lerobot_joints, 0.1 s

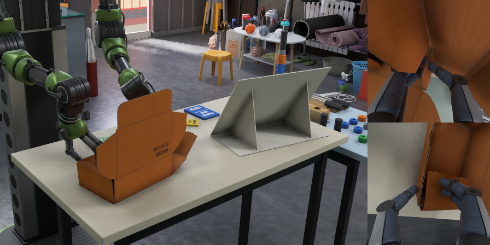R joints -10 8 79 3 -108 -22, 498 -101 877, 22 34 -91, 83 42 36, 44, tips 0 -30 146, 12 28 146, -12 33 147. L joints -17 -1 78 -38 -58 -47, 554 121 843, 55 -28 -78, 11 96 -27, 0, tips 0 6 144, 12 -7 147, -12 -7 147. Torso joints 784. Base. Camera 1690 -741 1555, -71 60 -38, 63 77 3
{"right_j1.pos": -9.9, "right_j2.pos": 8.3, "right_j3.pos": 79.0, "right_j4.pos": 3.0, "right_j5.pos": -108.3, "right_j6.pos": -22.4, "right_grip.pos": 35, "right_thumb_x.pos": 0.0, "right_thumb_y.pos": -30.1, "right_thumb_z.pos": 145.9, "right_index_x.pos": 11.5, "right_index_y.pos": 28.4, "right_index_z.pos": 146.3, "right_middle_x.pos": -11.5, "right_middle_y.pos": 33.3, "right_middle_z.pos": 147.1, "left_j1.pos": -17.1, "left_j2.pos": -0.9, "left_j3.pos": 77.9, "left_j4.pos": -38.2, "left_j5.pos": -58.4, "left_j6.pos": -47.0, "left_grip.pos": 0, "left_thumb_x.pos": 0.0, "left_thumb_y.pos": 6.1, "left_thumb_z.pos": 143.6, "left_index_x.pos": 11.5, "left_index_y.pos": -7.2, "left_index_z.pos": 147.3, "left_middle_x.pos": -11.5, "left_middle_y.pos": -7.1, "left_middle_z.pos": 146.6, "t1.pos": 784.4, "forward.pos": 0.0, "left.pos": 0.0, "turn_left.pos": 0.0}

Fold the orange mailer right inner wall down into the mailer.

{"right_j1.pos": -10.5, "right_j2.pos": 7.7, "right_j3.pos": 79.2, "right_j4.pos": -6.9, "right_j5.pos": -103.0, "right_j6.pos": -38.0, "right_grip.pos": 49, "right_thumb_x.pos": 0.0, "right_thumb_y.pos": -38.1, "right_thumb_z.pos": 144.9, "right_index_x.pos": 11.5, "right_index_y.pos": 36.4, "right_index_z.pos": 146.3, "right_middle_x.pos": -11.5, "right_middle_y.pos": 37.3, "right_middle_z.pos": 146.1, "left_j1.pos": -17.0, "left_j2.pos": -0.6, "left_j3.pos": 77.2, "left_j4.pos": -37.8, "left_j5.pos": -58.3, "left_j6.pos": -47.3, "left_grip.pos": 0, "left_thumb_x.pos": 0.0, "left_thumb_y.pos": -6.4, "left_thumb_z.pos": 139.0, "left_index_x.pos": 11.5, "left_index_y.pos": 20.8, "left_index_z.pos": 128.3, "left_middle_x.pos": -11.5, "left_middle_y.pos": 15.3, "left_middle_z.pos": 133.8, "t1.pos": 784.1, "forward.pos": -0.1, "left.pos": 0.0, "turn_left.pos": 0.0}
